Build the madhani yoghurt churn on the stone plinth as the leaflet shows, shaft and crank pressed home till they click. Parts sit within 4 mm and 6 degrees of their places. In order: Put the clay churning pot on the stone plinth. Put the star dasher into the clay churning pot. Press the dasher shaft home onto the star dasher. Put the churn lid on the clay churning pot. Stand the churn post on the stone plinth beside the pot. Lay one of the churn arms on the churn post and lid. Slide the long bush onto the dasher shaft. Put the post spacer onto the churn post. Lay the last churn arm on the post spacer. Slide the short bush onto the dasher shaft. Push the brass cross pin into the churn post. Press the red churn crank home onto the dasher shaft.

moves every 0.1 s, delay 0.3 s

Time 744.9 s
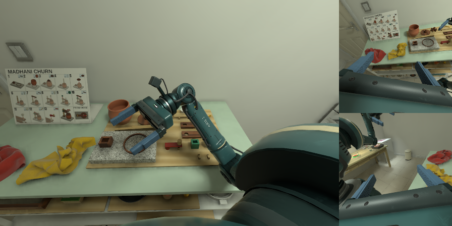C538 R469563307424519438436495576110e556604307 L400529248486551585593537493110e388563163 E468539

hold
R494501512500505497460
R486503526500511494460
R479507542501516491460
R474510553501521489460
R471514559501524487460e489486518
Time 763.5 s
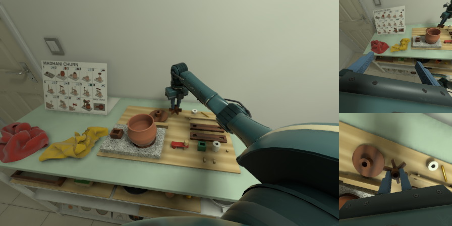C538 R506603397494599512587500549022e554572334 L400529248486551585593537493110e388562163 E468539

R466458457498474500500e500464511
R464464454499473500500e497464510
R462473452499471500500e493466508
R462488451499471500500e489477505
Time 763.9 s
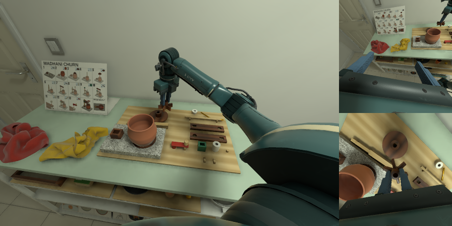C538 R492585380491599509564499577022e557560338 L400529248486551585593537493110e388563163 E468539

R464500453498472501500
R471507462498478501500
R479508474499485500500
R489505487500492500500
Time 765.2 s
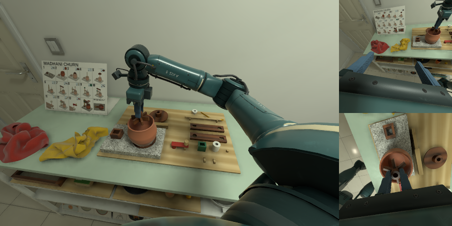C538 R471584353488599501512500599022e549554340 L400529248486551585593537493110e388563163 E468539

R500536500500499500500
R500533500
R500529500
R500522500
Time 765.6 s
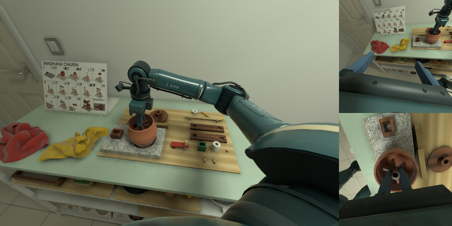C538 R471597353488599502512499599022e551560339 L400529248486551585593537493110e388563163 E468539

R500515500500500500514
R500507500
hold
hold
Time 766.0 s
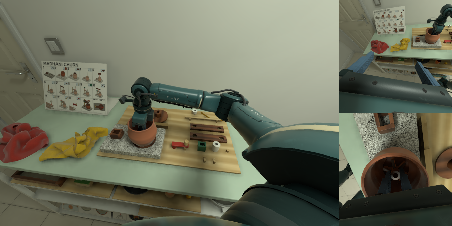C538 R471609353488599502511499599022e551564338 L400529248486551585593537493110e388563163 E468539

hold
hold
R500488500
R500474500
R500460500
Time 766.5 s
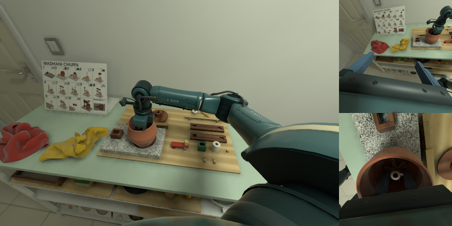C538 R471610353488599502511499599036e551564338 L400529248486551585593537493110e388563163 E468539

R502454501501500501490
R512457506501500503500
R524466512500500505500
R536480517500500507500
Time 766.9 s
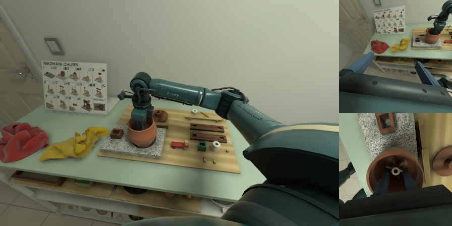C538 R471597353487599502511499599036e551558339 L400529248486551585593537493110e388563163 E468539

R542493520501501509500
R545504521501501510500
R545510521501500510500
R545513520501500510500
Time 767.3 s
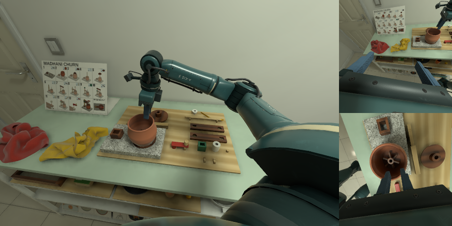C538 R483585358479598503512499599026e567555338 L400529248486551585593537493110e388563163 E468539

R544514520501500510500
R543515520501500509500
R543515521501500509500
R544515520501500510500
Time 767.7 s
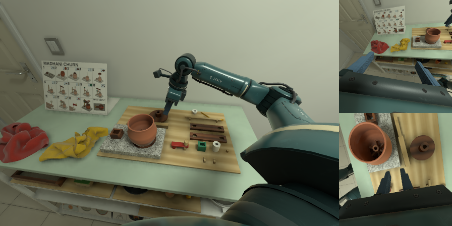C538 R502589367464593505512499599026e589554328 L400529248486551585593537493110e388563163 E468539

R544515520501501510500
R544516520501501510500
R543517520501500509500
R543518520501500509500
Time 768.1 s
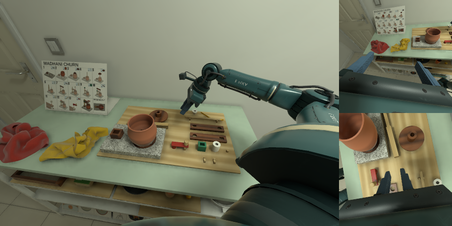C538 R521596376451587506512500599026e602550318 L400529248486551585593537493110e388563163 E468539

R542519520501500509500
R541520519501500509500
R539519518501500509500
R532516515501500507500
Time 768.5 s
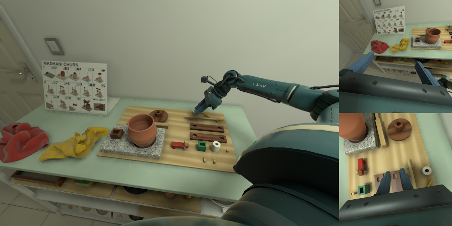C538 R539603385440579508513500599026e606548314 L400529248486551585593537493110e388563163 E468539

R523512511501500505500
R511507505
hold
R500500500
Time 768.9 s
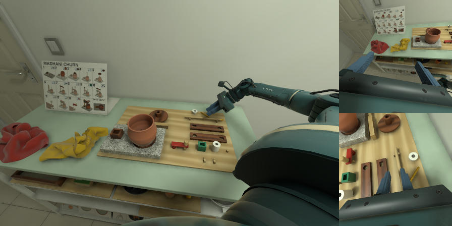C538 R555610392431572509513500599026e604552315 L400529248486551585593537493110e388563163 E468539

hold
R499502500
R494510501501500500500
R488520501502500500500
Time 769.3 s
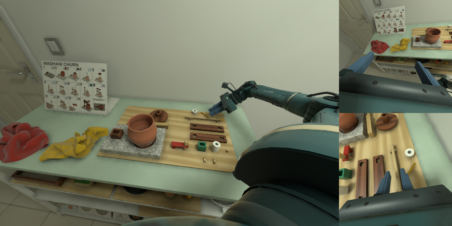C538 R557611393430571509513500599026e604553316 L400529248486551585593537493110e388563163 E468539

R488525501
R492523501
R496515501
R498507500
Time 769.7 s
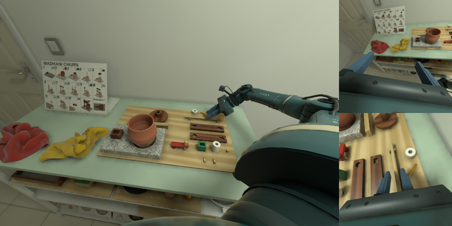C538 R553618393430571510513499599026e602556317 L400529248486551585593537493110e388563163 E468539

R500502500
hold
R500500500500500500474
hold
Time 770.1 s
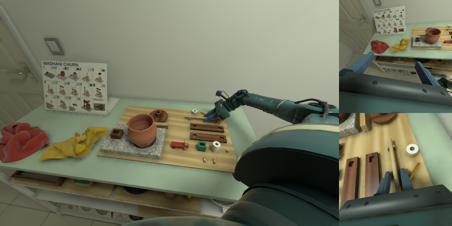C538 R552623393430571510513498599026e600559317 L400529248486551585593537493110e388563163 E468539

hold
hold
hold
hold
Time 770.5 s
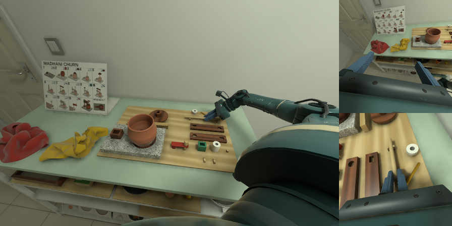C538 R552623393430571510513498599011e600559317 L400529248486551585593537493110e388563163 E468539

R500487501
R498474500501499499500
R489465494506494495500
R478464487511488491500
R471463484515483489500
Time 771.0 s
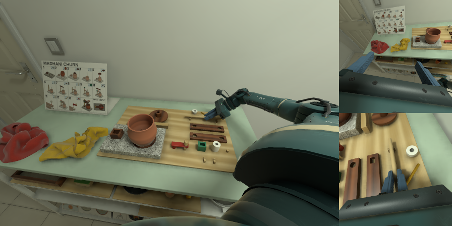C538 R551617393430571511513498599011e602556317 L400529248486551585593537493110e388563163 E468539

R469464483517481488500
R468465483517481487500
R468464483517481487500
R468464483517481487500
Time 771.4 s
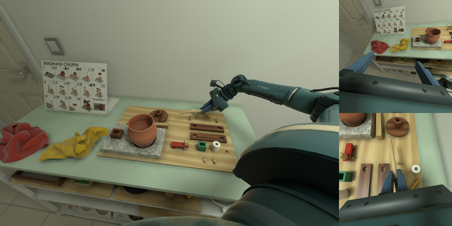C538 R540602387440579512489477597011e606547314 L400529248486551585593537493110e388563163 E468539

R467465483517481487500
R467465484517481487500
R468465484517481487500e483504517
R468464484517481487500
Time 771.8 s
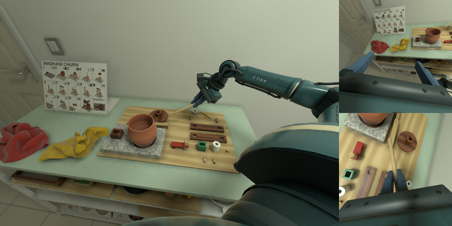C538 R526587380452586518457460581011e605546316 L400529248486551585593537493110e388563163 E468539

R467465484517482487500
R466467485517482487500
R466470485517481486500
R467477484517481486500
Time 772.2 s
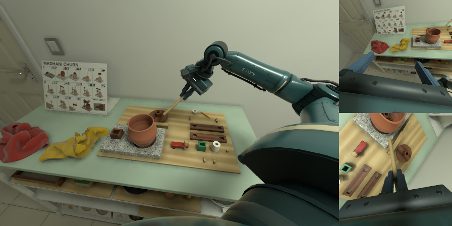C538 R513572373463589529430453554011e595549324 L400529248486551585593537493110e388563163 E468539

R467482484517481487500
R466487484517481487500
R465490484517481487500
R465493484517481487500
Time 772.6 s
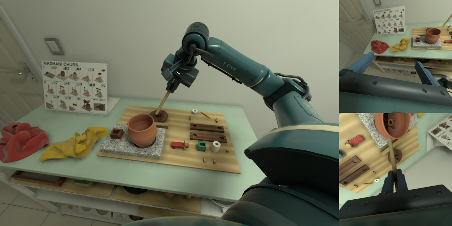C538 R498561366472586542410461520011e580548334 L400529248486551585593537493110e388563163 E468539

R466496484517481487500
R466502484517481487500
R467509485516482488500
R473524487513486491500
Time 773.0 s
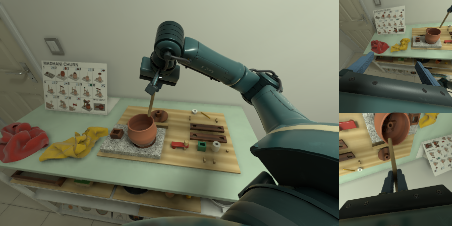C538 R484558359474579556403479485011e565546339 L400529248486551585593537493110e388563163 E468539

R482536491509490494500
R491537495504495497500
R497528498501498499500
R500516499
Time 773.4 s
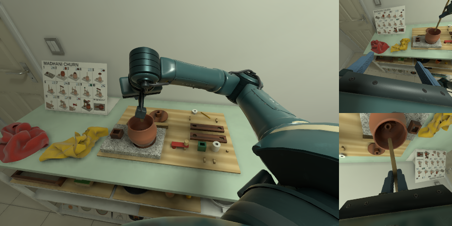C538 R472567354473571565407498463011e556549341 L400529248486551585593537493110e388563163 E468539

hold
hold
hold
R499503502
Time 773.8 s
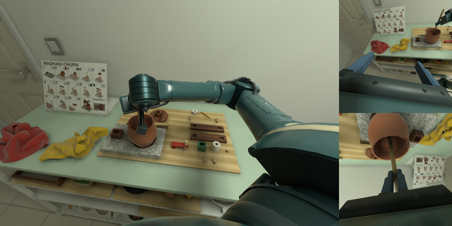C538 R472575353472570565408500461011e556553340 L400529248486551585593537493110e388563163 E468539

R499507503500500499500
R499509503
R500508501
R500507500
R500506500
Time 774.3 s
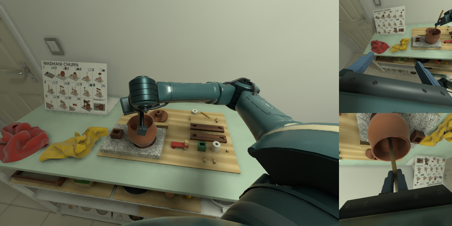C538 R471577354473570566408500461011e556553340 L400529248486551585593537493110e388563163 E468539

R500504500
hold
hold
hold
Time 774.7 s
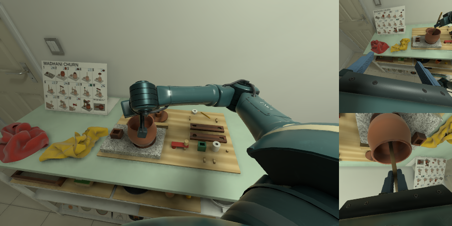C538 R471580354473571565408500461011e557554340 L400529248486551585593537493110e388563163 E468539

R500504500
R500509500
R500512500
R500511500
R500511500
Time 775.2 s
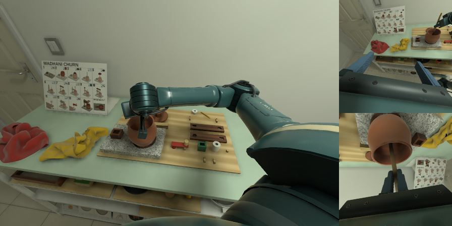C538 R471582354473571565408500461011e557555339 L400529248486551585593537493110e388563163 E468539

R500511500
R500510499
R500513500
hold
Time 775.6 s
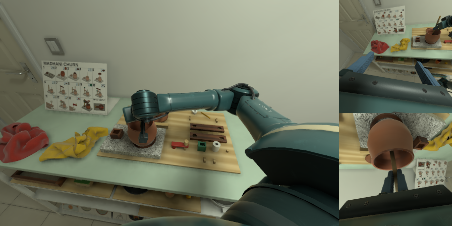C538 R471585354473570566408500461011e557557339 L400529248486551585593537493110e388563163 E468539

hold
hold
R500506500498500499500
R500500500499500499500
R500497500
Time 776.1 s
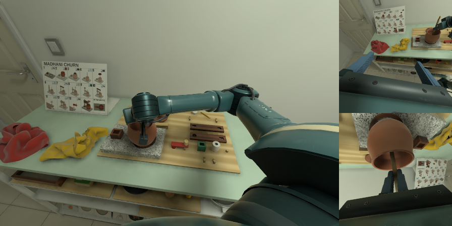C538 R471585355472569567408500462011e557557339 L400529248486551585593537493110e388563163 E468539

R500495500
hold
hold
hold
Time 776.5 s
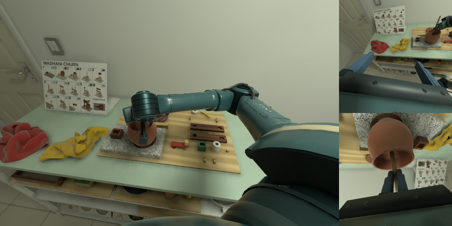C538 R471584354473570566408501462011e557557339 L400529248486551585593537493110e388563163 E468539

R501500500500500501500
R501501499
R501502499
R500503499500500500515
hold
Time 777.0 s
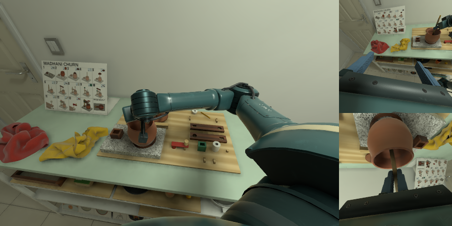C538 R471584354472570566408500462011e558557339 L400529248486551585593537493110e388563163 E468539

hold
hold
hold
hold
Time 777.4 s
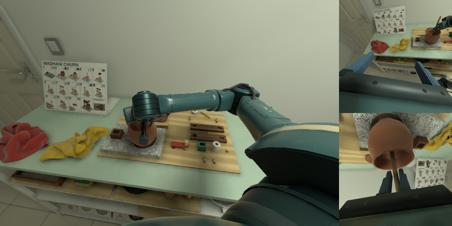C538 R471585354472569566408500462026e558557339 L400529248486551585593537493110e388563163 E468539

R504491491
R508479483500500500524
R511462483498503503500
R511451488495507506500e501472505
R511448500491512510500e502466503
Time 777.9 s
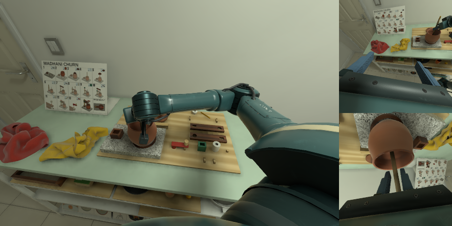C538 R473582351472570566408500461027e558555339 L400529248486551585593537493110e388563163 E468539

R510451512487517513500e507465501
R510466518485520515500e510478499
R510483519484521517500
R510500520484521517500
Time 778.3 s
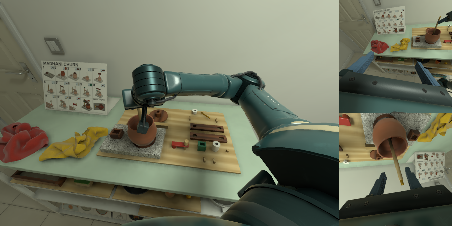C538 R477562349473573563404486474050e560543341 L400529248486551585593537493110e388563163 E468539

R509510520485520517500
R509519519485520517500
R509525519485521517500
R509528518485521516500
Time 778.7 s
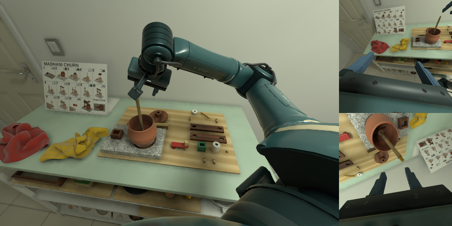C538 R481558357472580553408461510050e566544339 L400529248486551585593537493110e388564163 E468539

R509528519485520516500e518520491
R509528519485520517500
R509529519485520517500
R508529519485521517500
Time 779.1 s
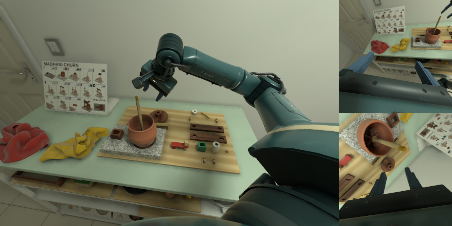C538 R485568365466583544429447546050e574552336 L400529248486551585593537493110e388563163 E468539

R508528519485521517500
R508528519485520517500
R508528519485520517500
R508528520485520517500
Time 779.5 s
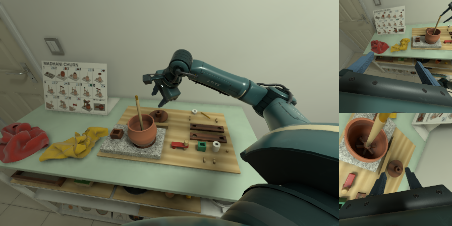C538 R488580373458583537462447575050e581558331 L400529248486551585593537493110e388563163 E468539

R508527520485520517500
R508528520484520516500
R508527520485520516500
R508527519485520516500
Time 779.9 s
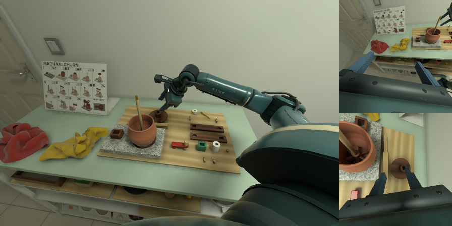C538 R492592382447579533499461592050e586562327 L400529248486551585593537493110e388563163 E468539

R508525518486519515500
R506520515489515512500
R504513511493511509500
R502507505
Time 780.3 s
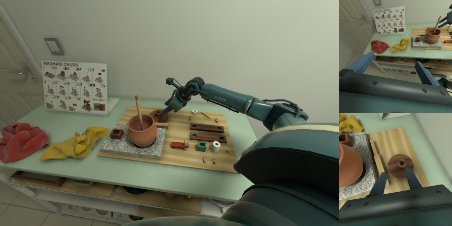C538 R495603390439572532533487593050e587567325 L400529248486551585593537493110e388563163 E468539

R501502502499502501500
R500500500
hold
R499501500
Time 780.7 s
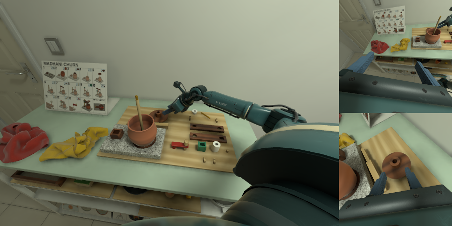C538 R497608394435568534546500589050e587569324 L400529248486551585593537493110e388563163 E468539

R492506504
R483511508
R477516512501500500500
R476518513
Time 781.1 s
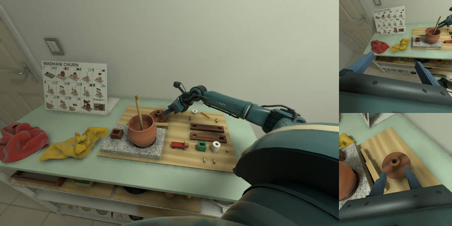C538 R496609395435569534546500589050e586570324 L400529248486551585593537493110e388563163 E468539

R480518510
R486516507
R493511504
R497505502
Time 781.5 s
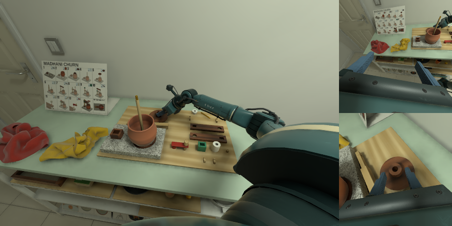C538 R486616399435568534546499589050e575575327 L400529248486551585593537493110e388563163 E468539

R499501501
hold
R500500500
R500500500500500500460
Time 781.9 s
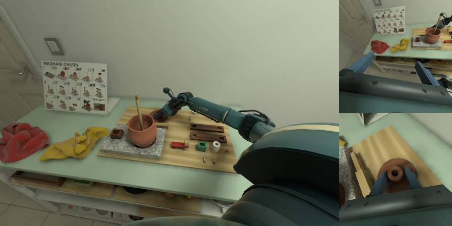C538 R484619401436568534546499589050e572577328 L400529248486551585593537493110e388563163 E468539

R500500500500500500460
R500500500500500500460
R500500500500500500464
hold
hold
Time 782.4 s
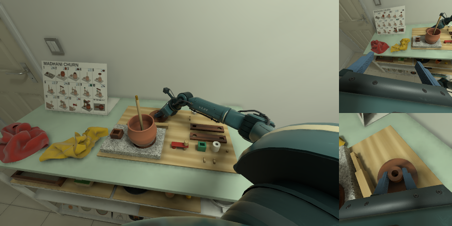C538 R484620401436568534546499589033e572577328 L400529248486551585593537493110e388563163 E468539

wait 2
R500487500
R499473498
R498458491
R497452482
R497448478
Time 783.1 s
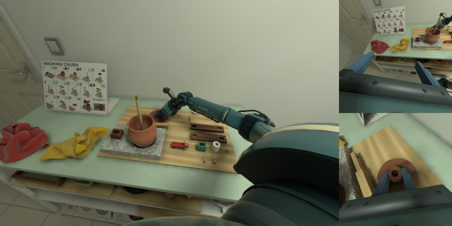C538 R484616400436568534546499589033e573575328 L400529248486551585593537493110e388563163 E468539

R497449477
R496450477
R496450476
R496449476
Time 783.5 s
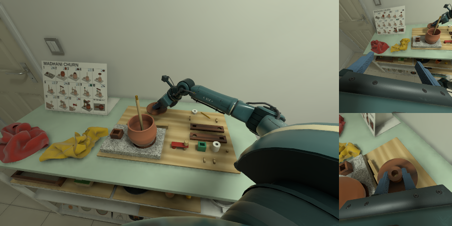C538 R483596393436568535547499588033e579568329 L400529248486551585593537493110e388563163 E468539

R496449477
R496450476
R495450475
R495454470
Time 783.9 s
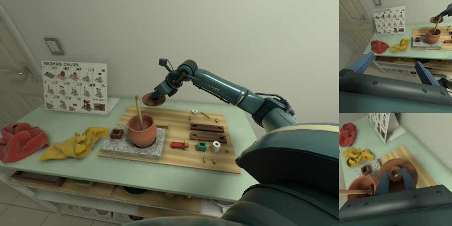C538 R482575383436568535547499588033e580561331 L400529248486551585593537493110e388563163 E468539

R494460465
R493472458
R492485453499499500500
R494498459
